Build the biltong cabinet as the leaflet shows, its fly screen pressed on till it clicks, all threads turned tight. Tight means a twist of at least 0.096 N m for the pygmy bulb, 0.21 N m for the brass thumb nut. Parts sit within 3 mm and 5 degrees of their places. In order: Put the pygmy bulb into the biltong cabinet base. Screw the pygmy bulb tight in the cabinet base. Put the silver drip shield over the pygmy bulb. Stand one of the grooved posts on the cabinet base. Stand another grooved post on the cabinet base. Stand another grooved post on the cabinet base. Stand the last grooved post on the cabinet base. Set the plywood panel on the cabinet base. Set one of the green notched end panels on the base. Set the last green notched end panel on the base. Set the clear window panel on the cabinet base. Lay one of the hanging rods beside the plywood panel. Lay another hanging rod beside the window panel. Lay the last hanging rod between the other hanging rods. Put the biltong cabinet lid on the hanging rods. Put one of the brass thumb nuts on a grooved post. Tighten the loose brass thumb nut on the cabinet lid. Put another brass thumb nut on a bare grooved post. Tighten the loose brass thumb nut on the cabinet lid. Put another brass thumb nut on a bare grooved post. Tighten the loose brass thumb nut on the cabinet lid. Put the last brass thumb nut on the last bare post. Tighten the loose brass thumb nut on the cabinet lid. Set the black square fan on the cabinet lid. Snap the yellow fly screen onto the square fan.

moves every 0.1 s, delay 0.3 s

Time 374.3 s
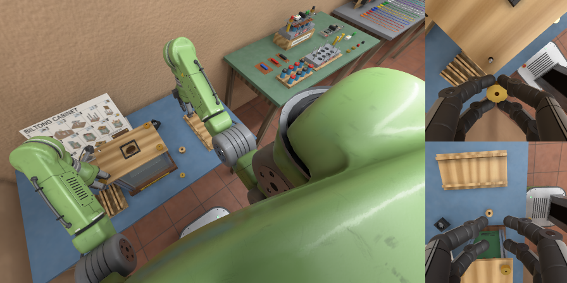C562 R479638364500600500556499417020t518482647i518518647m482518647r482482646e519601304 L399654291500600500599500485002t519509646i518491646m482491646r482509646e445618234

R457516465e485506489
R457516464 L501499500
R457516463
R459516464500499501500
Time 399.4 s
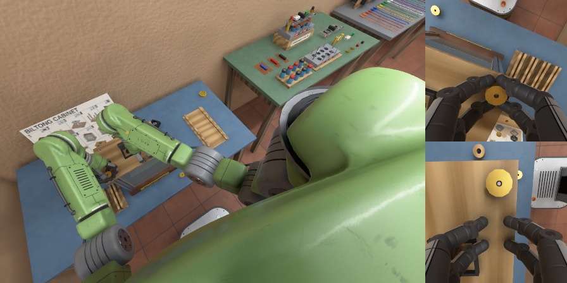C561 R430664326499600500558500418020t518482646i518518646m482518647r482481647e499614294 L398664302499600500436500423001t519507646i518490646m482493646r482509646e441618241

L500503500499554500500
L500503500499555500500
Ri500507502r500499501 L501503499500555500500
Rt500500499 L501503499500555500500
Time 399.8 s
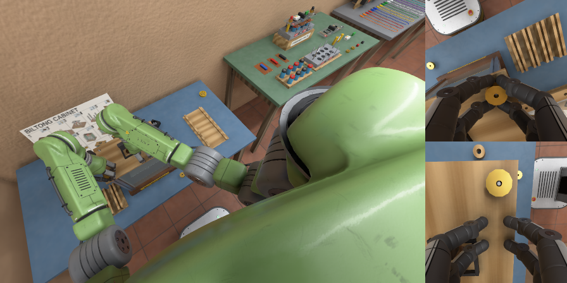C561 R430664326500600500558500418020t518482647i518518647m482518647r482482647e498613294 L398664302499600500400499491001t519507646i518490646m482493646r482509646e442614240

L500503500499555500500
L500503500499555500500
L500503500499555500500e500498500
L500503499499554500500e500501500
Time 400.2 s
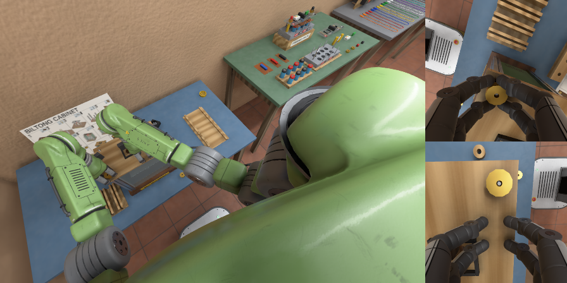C561 R430664326500600500558500418020t518482647i518518647m482518647r482482647e498613294 L398664302499600501423499564002t519507646i518490646m482493646r482509646e442611240

L500503499499553500500
Rt500500501e502503499 L500502500500537500500t499503500i500499500m500497500r500501500e500501500
L500500500500516500500t499507501i500496501m500493501r500505501
L500499499t500510501i500493501m500491501r500508501
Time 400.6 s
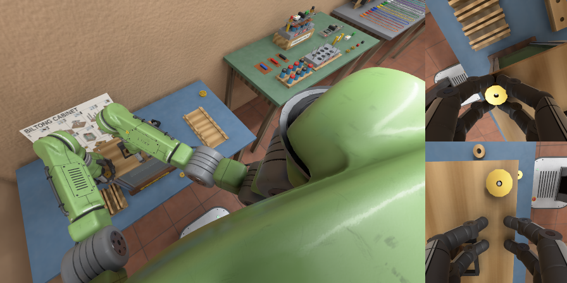C561 R430663326499600500558500418020t518482646i518518647m482518647r482482647e499613294 L398664302499600500491500600002t519507646i518490646m482493646r482509646e442609240

L500497500500500500500i500493501m500491501r500509501
L500497500500483500500t500506500i500495500m500494500r500506500
L500499500500462500500t500502500m500497500
Rm500499500 L501500500500450500500m500499500r500501500
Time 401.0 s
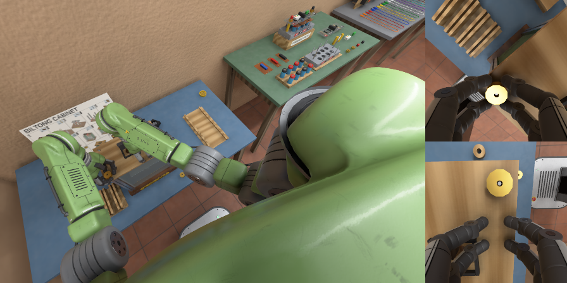C561 R430663326499600500558500418020t518483647i518518647m482519647r482482647e499613293 L398663302500600500514500599014t519515647i518485647m482486647r482514647e442609239

L500500500500447500500
Rt501499499 L500500500500446500500
L500500500500447500500
Rm500498500 L500500500500447500500
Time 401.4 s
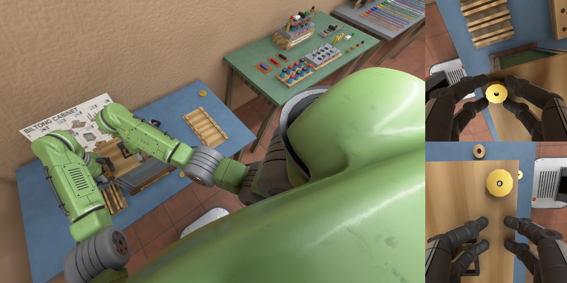C561 R430663326499600500558500418020t518483647i518518647m482519647r482482647e499613293 L398662302499600500460500592021t519519647i518482647m482482647r482518647e442611240

Rt500500501r500498500 L500500500500447500500
L500500500501447500500
L501501500501447500500
Rt499500500 L500500500500446500500
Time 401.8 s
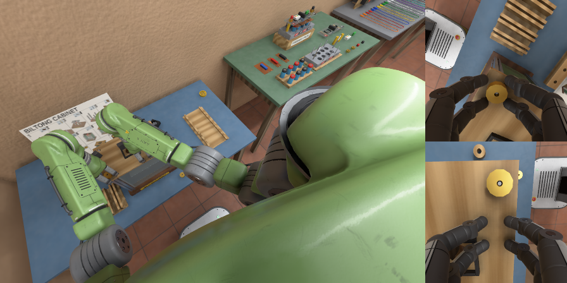C561 R430663326499600500558500418021t519482646i518518647m482519647r482482647e499613293 L398662302499600500407499536021t519518647i518482647m482482647r482518647e442615240

Rr500499501 L500500500500446499500
L500500500500447500500
Rm500498501 L500500500500447500500e499504500
Re502508499 L500500500500447500500e500499500
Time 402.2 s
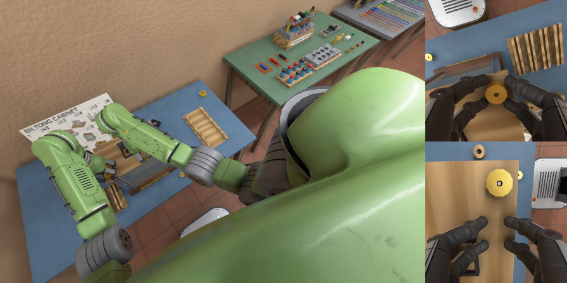C561 R430663326500600500558500418020t519482647i518518646m482519646r482481646e499613293 L398662302499600500409499459021t519518647i518482647m482482647r482518647e441619241

L500501500500447500500
L500500500501447500500
L500499500501447500500
Rr500500501 L500500500500446500500e499503500
